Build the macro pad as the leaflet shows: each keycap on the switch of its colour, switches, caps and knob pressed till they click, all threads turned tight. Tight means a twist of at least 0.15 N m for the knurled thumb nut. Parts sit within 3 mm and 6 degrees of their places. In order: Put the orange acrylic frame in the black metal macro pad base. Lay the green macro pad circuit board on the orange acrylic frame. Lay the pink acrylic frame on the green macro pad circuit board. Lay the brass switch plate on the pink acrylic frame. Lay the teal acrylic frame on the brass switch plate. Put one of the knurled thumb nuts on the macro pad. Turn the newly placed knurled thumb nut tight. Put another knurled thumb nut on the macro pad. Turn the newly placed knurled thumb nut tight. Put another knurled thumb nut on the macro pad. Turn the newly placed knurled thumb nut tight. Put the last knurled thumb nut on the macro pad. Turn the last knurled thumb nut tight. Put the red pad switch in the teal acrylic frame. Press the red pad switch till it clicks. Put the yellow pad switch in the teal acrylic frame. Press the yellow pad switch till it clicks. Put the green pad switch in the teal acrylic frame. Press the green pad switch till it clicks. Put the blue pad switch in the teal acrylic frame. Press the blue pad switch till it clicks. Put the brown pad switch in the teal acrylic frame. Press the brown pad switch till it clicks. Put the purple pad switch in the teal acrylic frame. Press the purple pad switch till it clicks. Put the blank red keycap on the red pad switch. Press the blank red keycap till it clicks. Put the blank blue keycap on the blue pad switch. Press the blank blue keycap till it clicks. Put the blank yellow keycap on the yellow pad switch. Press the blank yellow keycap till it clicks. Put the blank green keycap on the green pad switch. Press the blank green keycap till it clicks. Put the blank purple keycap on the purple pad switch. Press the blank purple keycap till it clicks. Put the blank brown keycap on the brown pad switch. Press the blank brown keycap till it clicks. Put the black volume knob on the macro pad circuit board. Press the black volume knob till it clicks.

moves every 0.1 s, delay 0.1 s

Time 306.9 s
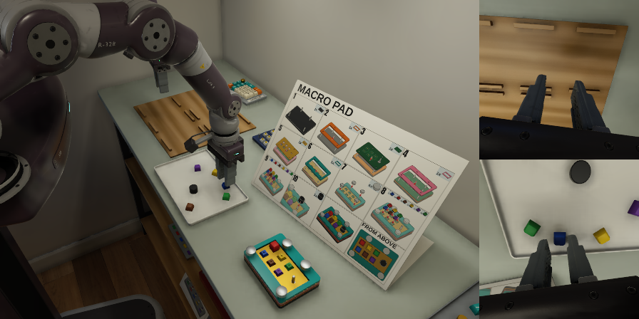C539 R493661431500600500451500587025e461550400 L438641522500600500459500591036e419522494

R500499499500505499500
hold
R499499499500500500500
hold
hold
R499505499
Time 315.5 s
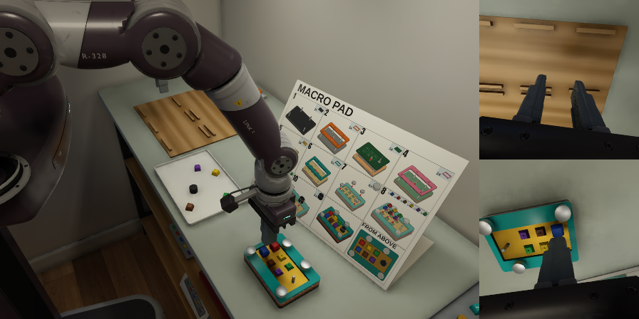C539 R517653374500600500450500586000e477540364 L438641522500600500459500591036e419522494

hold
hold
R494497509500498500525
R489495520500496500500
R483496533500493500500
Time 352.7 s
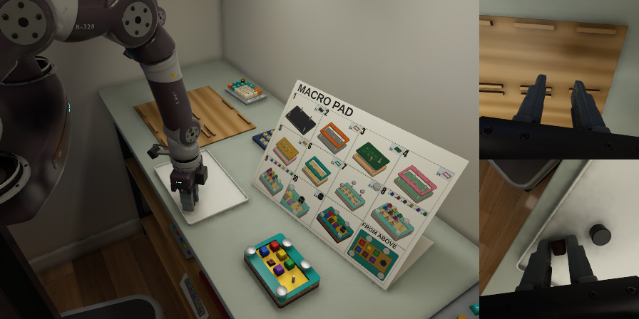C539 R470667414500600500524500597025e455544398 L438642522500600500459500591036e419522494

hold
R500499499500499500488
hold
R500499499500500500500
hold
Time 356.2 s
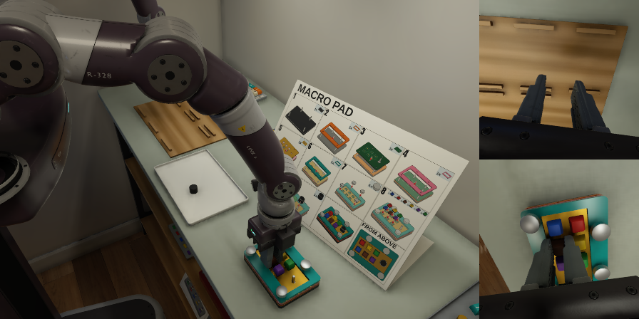C539 R518661367500600500586500551017e479546360 L438641522500600500459500591036e419523494

R499500500
hold
R499500499
hold
R500501498
hold
R500501499
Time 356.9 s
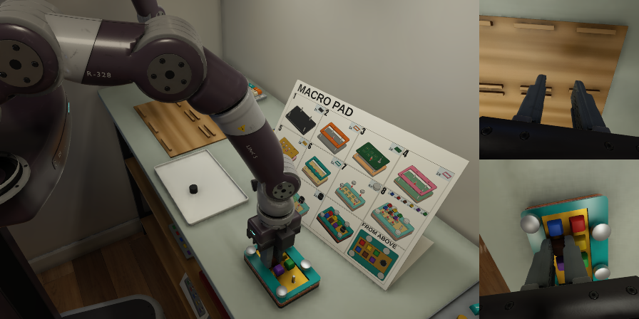C539 R518661367500600500586500551017e479546360 L438641522500600500459500591036e419523494

hold
hold
R500500500
R500500499500500500510
R499500499500500500503
hold
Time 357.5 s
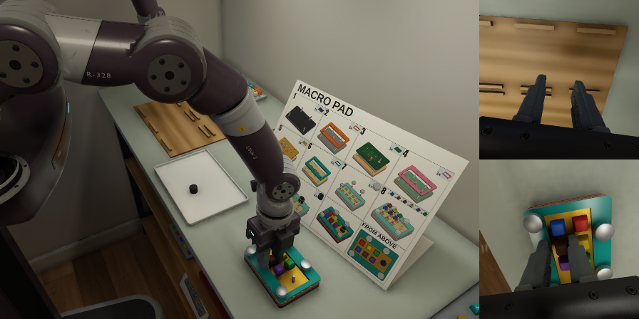C539 R518660366500600500586500551022e479546360 L438641521500600500459500591036e419523494

hold
R500500500
R500497500
R500493500
R501489500
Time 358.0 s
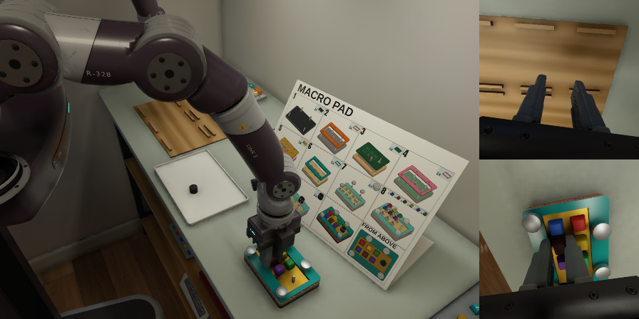C539 R518659367500600500586500551020e479545360 L438641522500600500459500591036e419523494

R501489500
hold
hold
R499499499
hold
R499499499500500500480
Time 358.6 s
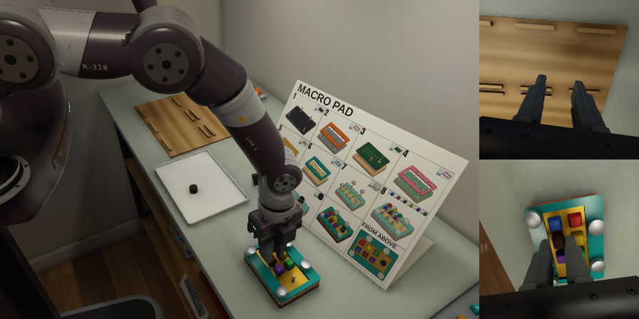C539 R518657367500600500586500551020e478543360 L438641522500600500459500591036e419522494

hold
hold
hold
R499502499
R499507498
R499510498
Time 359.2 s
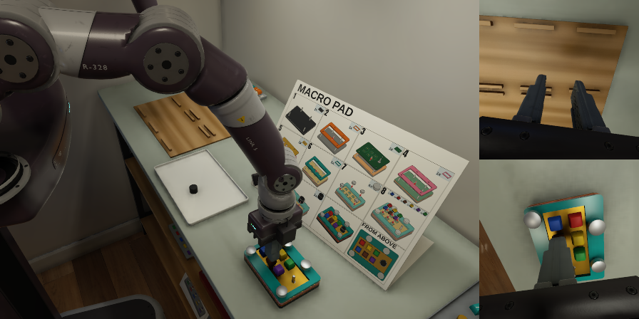C539 R518657367500600500586500551000e478544360 L438641522500600500459500591036e419522494

R499510499
R499510499
R498513499
R498513498
R498513498
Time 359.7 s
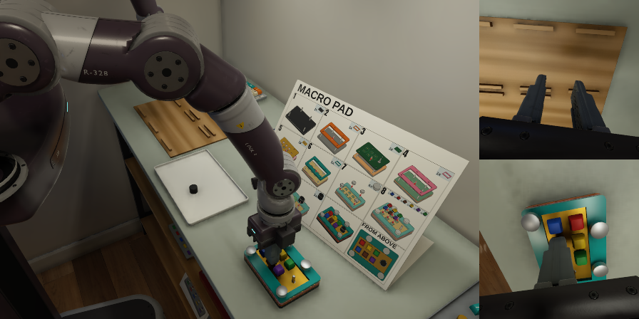C539 R518659367501600500586500551000e479546360 L438641522500600500459500591036e419523494

R498508498
R498500498
R500491496
R503481492
R503482491
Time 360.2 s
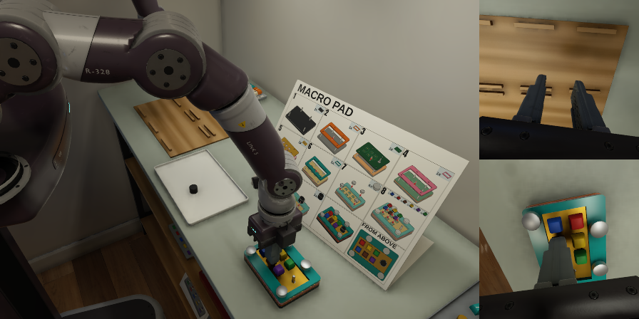C539 R519657366500600500586500551000e478542359 L439642522500600500459500591036e419523494

R500490495
hold
hold
hold
hold
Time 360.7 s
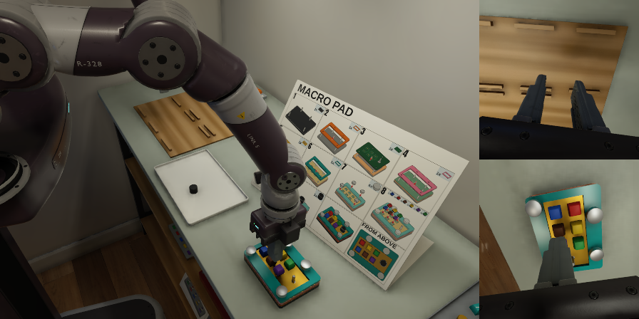C539 R519653364500600500586500551000e478541358 L438641522500600500459500591036e419522494

R492497508500496500531
R484495518500492500500
R476496530500486500500
R469499539501482500500
R465500544501480500500
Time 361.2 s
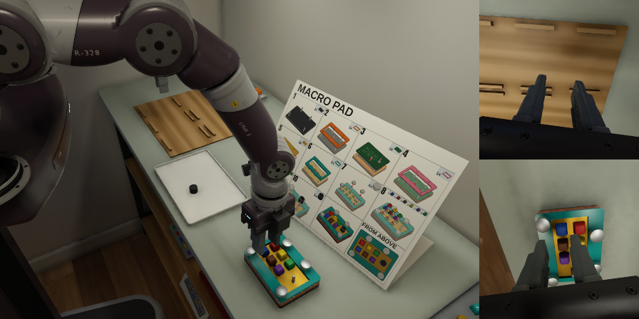C539 R512652374500600500577500564031e474536367 L438641521500600500459500591036e419522494

R465499544500480500500
R464499544500479500500
R464499544501479501500
R464500544501480501500
R465500545501480501500
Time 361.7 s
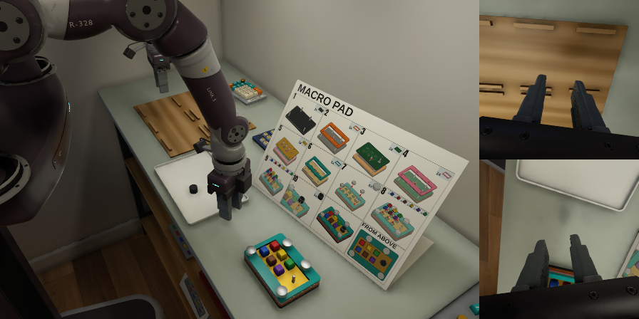C539 R493652399500600499548500588031e463533384 L438641522500600500459500591036e419522494

R465500545501479501500
R465501544501479500500
R467507541501479500500
R471514535501480501500
R481519523501486501500
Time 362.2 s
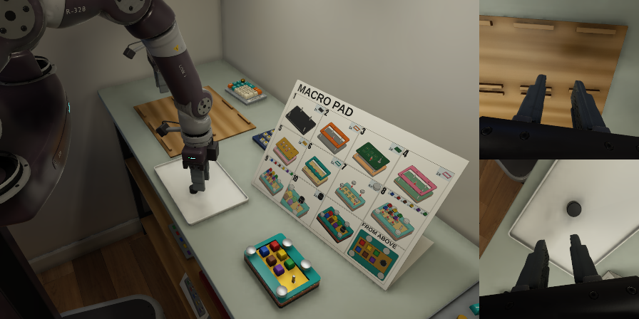C539 R474655423500600499511501599031e452537400 L438641522500600500459500591036e419522494

R491520510501492500500
R497512502501496500500
hold
hold
hold
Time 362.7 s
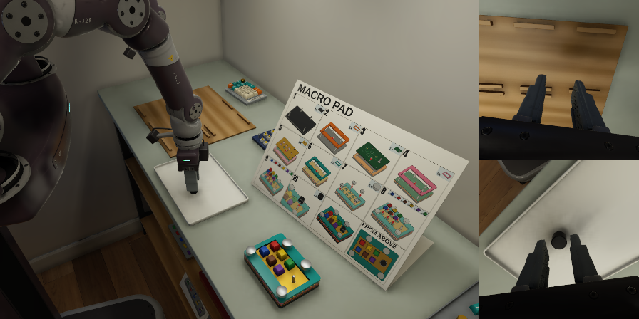C539 R471661427500600500500500600031e451541403 L438641522500600500459500591036e419522494

R499504500
R499509500
R499510499
R499508499
R499504499
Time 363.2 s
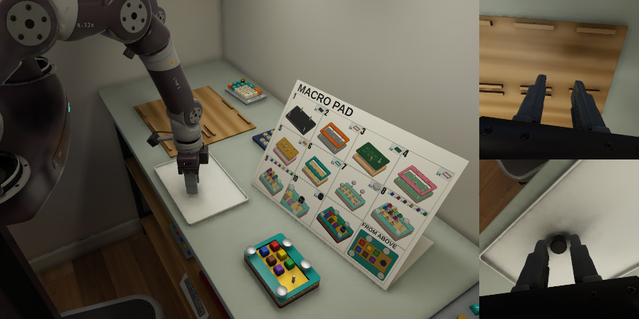C539 R471665427500600500500500600031e451545404 L438642522500600500459500591036e419522494

hold
hold
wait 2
R500499498
hold
hold
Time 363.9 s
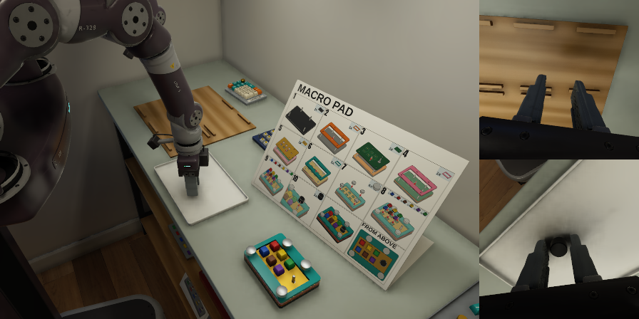C539 R471665427500600500500500600031e451545404 L438641522500600500459500591036e419522494

hold
R500499499500500500469
hold
hold
hold
R500492498500501500500
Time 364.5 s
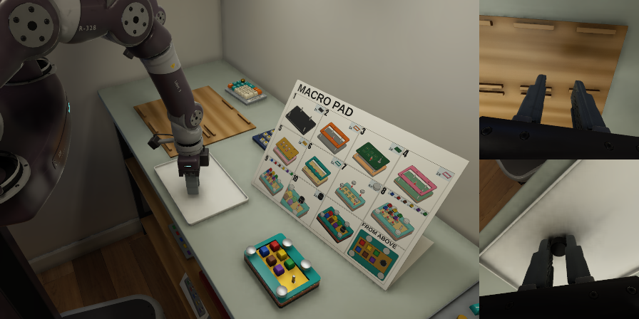C539 R471665427500600500500500600021e452545404 L438641522500600500459500591036e419522494

R501480496500502500500
R508471488500505500500
R519470475500510500500
R527477463500514500500
R533489456499514500500
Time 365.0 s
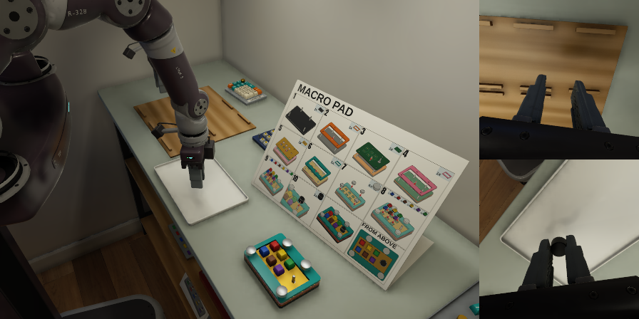C539 R478653418500600501514499599021e455534395 L438641522500600500459500591036e419522494

R536497453499514500500
R537500452499514500500
R536500452499514500500
R536500452499514500500
R537499453500513499500
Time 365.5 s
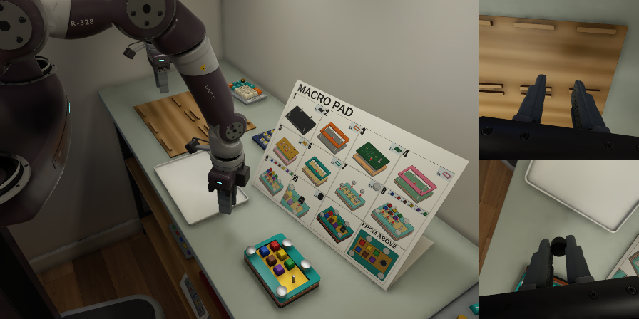C539 R499652393499600500539500592021e468534378 L438642522500600500459500591036e419522494

R537499452500513499500
R537499452499514499500
R537500452499514500500
R537500453499514499500
R536500453499514499500
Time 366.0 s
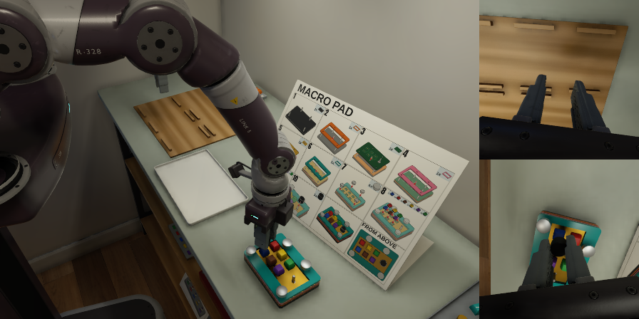C539 R519652368499600501561500579021e477540360 L438641522500600500459500591036e419523494

R529502461499511499500
R519507473499507500500
R510508486500504499500
R504504495
hold
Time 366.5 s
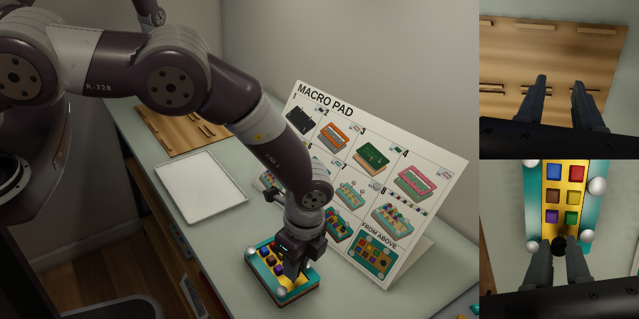C539 R529654355500600501571500571021e481546352 L438641521500600500459500591036e419522494

hold
hold
hold
R499501499
R498501499
R498502500
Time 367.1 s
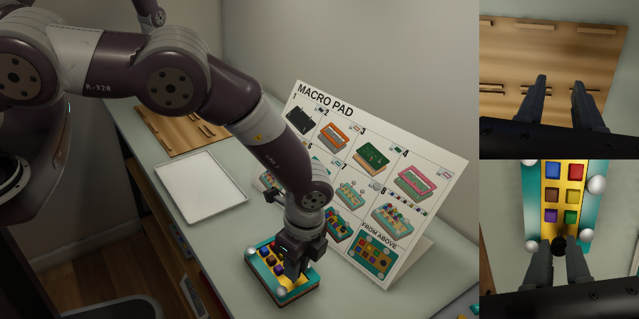C539 R529655355500600500571500571021e481547352 L438641522500600500459500591036e419522494

R499503500
R499504499
R499504499
R499504499
R499506499
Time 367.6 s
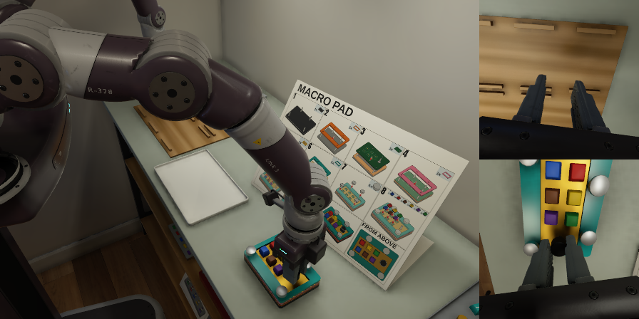C539 R529656355500600500571500571021e481548352 L438641522500600500459500591036e419522494

R499508499
R500505500
R499501500
R499501500500500500500
hold
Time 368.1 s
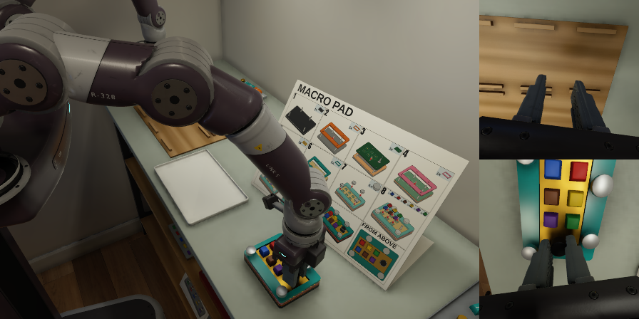C539 R528659355500600500571500571021e482550353 L438641522500600500459500591036e419522494

hold
R499500499500500500510
R499499499500500500506
R499497499
R499494499
